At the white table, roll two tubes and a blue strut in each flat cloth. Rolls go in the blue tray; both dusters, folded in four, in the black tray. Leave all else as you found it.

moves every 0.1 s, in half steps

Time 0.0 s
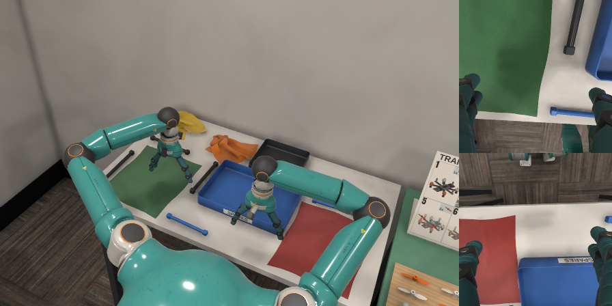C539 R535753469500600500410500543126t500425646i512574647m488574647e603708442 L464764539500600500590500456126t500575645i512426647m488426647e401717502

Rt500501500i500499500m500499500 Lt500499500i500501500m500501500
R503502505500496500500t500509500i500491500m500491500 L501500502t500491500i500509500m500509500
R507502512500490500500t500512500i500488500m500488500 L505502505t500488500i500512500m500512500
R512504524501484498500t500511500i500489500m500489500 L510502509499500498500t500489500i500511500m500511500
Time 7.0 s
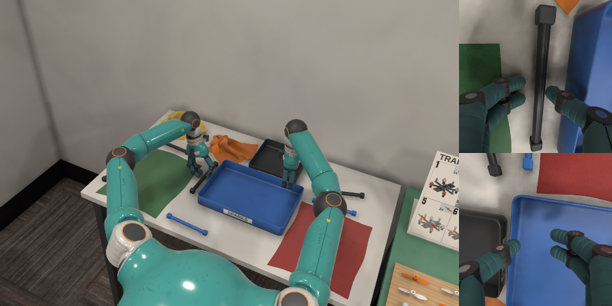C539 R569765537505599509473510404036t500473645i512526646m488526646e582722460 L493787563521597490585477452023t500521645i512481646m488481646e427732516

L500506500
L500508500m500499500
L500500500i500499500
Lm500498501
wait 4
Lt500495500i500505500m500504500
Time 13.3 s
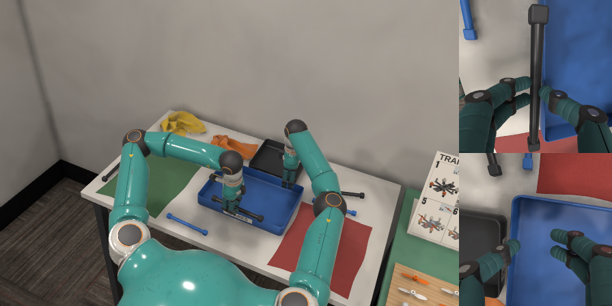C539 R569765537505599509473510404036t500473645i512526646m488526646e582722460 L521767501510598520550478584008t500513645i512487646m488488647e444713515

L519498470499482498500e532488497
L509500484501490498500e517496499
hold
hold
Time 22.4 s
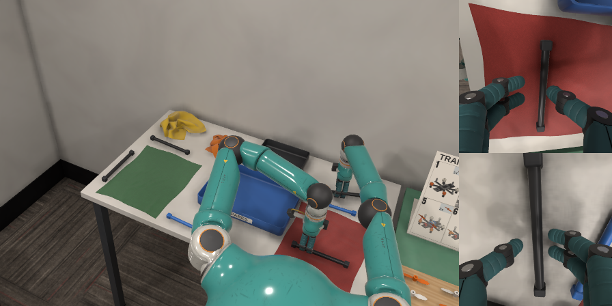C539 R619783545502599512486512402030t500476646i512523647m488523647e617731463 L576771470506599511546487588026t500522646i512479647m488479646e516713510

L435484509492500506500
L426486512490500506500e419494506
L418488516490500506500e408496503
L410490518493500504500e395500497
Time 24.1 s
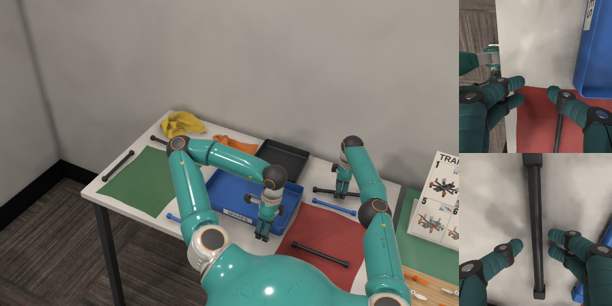C539 R619784545502599512486512402030t500476646i512523647m488523647e617731463 L544768476500600500547500588026t500522646i512479647m488479646e476713509

R500506500
R500506500
R500500500
hold
hold
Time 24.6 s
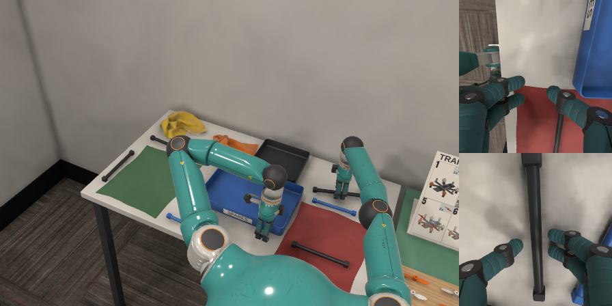C539 R619785545502599512486512402030t500476646i512523647m488523647e618732463 L544768476500600501547500588026t500522646i512479647m488479646e476713509

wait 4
R500498500
hold
hold
hold
Rt500506500i500495500m500495500
hold
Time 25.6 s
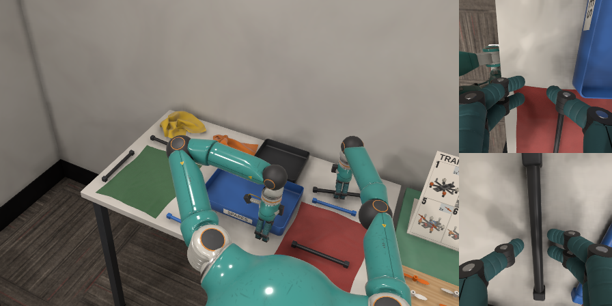C539 R619784545502599512486512402025t500479646i512521647m488521647e618731463 L544768476500600501547500588026t500522646i512479647m488479646e476713509

Rt500506500i500495500m500495500
Rt500506500i500495500m500495500
Rt500506500i500495500m500495500
Rt500506500i500495500m500495500
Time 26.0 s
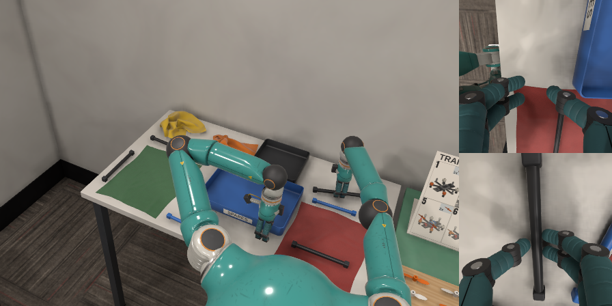C539 R619784545502599512486512402012t500486646i512515647m488515647e618731463 L544768476500600501547500588026t500522646i512479647m488479646e476713509

Rt500506500i500495500m500495500
Rt500501500i500499500m500499500
Rt500506497i500496498m500496498
Rt500510494i500492496m500492496
Rt500514493i500489495m500489495
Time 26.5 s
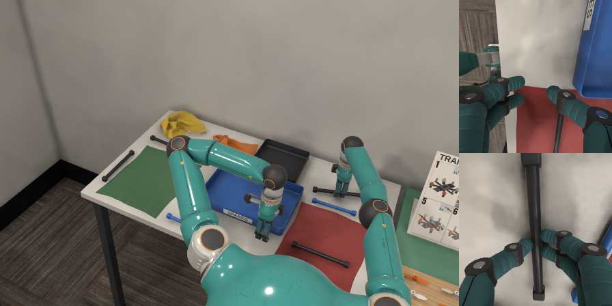C539 R619785545502599512486512402008t500488645i512513646m488513646e618731463 L544768476500600500547500588026t500522646i512479647m488479646e476713509

Ri500490496m500490496
hold
hold
R499484498t500512495
R498468493
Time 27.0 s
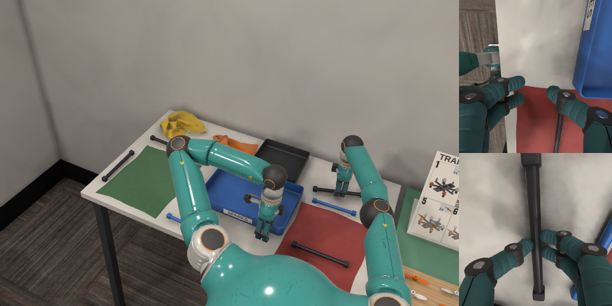C539 R619782544502599512486512402007t500489645i512513646m488513646e619731463 L544768476500600500547500588026t500522646i512479647m488479646e476713509

R493460479502504501500
R489462466500510500500
R486468452499514502500
R476474439499516502500
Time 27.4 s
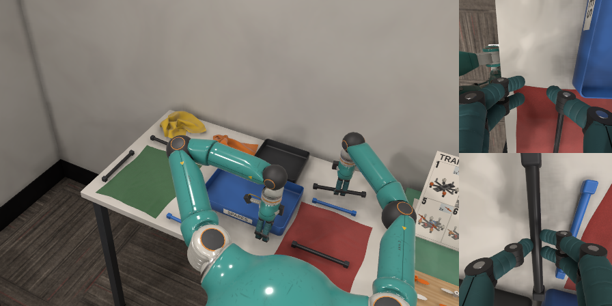C539 R616775536503599512478513403007t500489645i512513646m488513646e633728459 L544768476500600500547500588026t500522646i512479647m488479646e476713509

R471482427500516500500
R469490425500514500500e561494468
R469498427498512501500
R468502429498512501500
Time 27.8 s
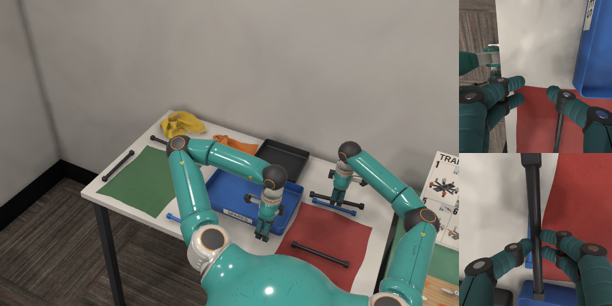C539 R610773522504599513470513406007t500489645i512513646m488513646e646727452 L544767476500600500547500588026t500522646i512479647m488479646e476713509

R466502428498512501500
R466500428499510502500
R466500430499510502500
R464502428498512499500e516494488
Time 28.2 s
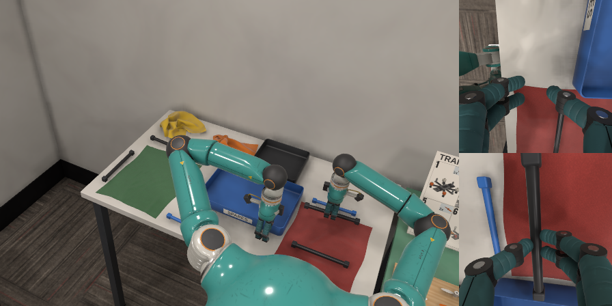C539 R602773505505599512461513409007t500489645i512513646m488513646e653728448 L544768476500600500547500588026t500522646i512479647m488479646e476713509

R464502428498512499500e513494489
R464502429498510501500e513496489
R468506431498508501500
R465514432
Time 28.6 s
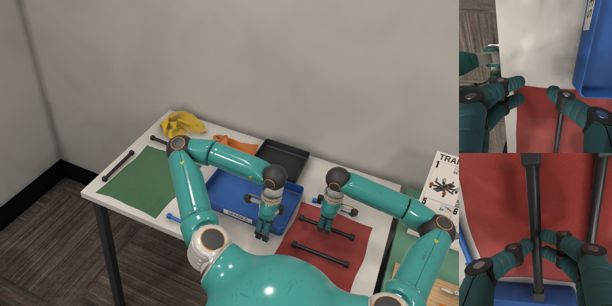C539 R595775489506599511455513412007t500489645i512513646m488513646e655727446 L544767476500600500547500588026t500522646i512479647m488479646e476713509

R468520437500502500500
R474518451500502500500
R484514468
R492508485
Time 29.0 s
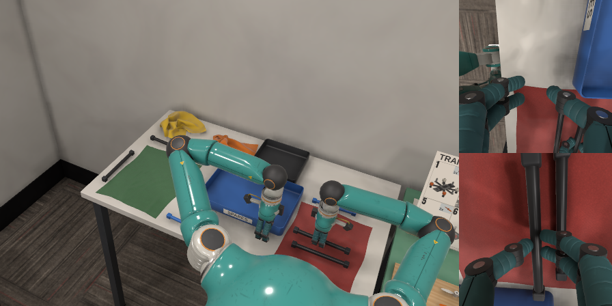C539 R590778480506599512454513412007t500489645i512513646m488513646e655729446 L544768476500600500547500588026t500522646i512479647m488479646e476713509

R497502497498500501500
hold
hold
R501504496
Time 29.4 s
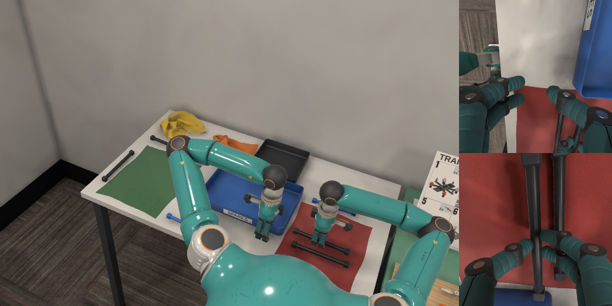C539 R590778480506599511454512412007t500489645i512513646m488513646e655729446 L544768476500600500547500588026t500522646i512479647m488479646e476713509

R500508494500498500500
R500510494500496500500
R502510494500496500500
R502510492
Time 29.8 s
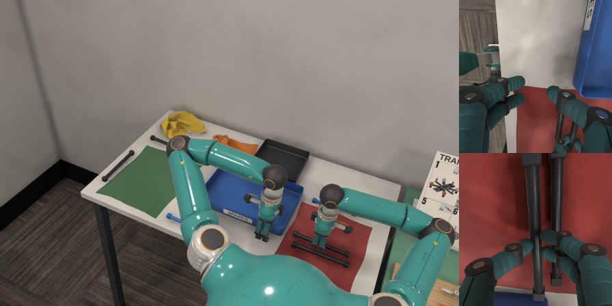C539 R590780479505599511456512411007t500489645i512513646m488513646e656731446 L544768476500600500547500588026t500522646i512479647m488479646e476713509

R502508492500498500500
R501504496
R500502500
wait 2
Rt500509496i500493497m500493497
Rt500503499i500498499m500498499
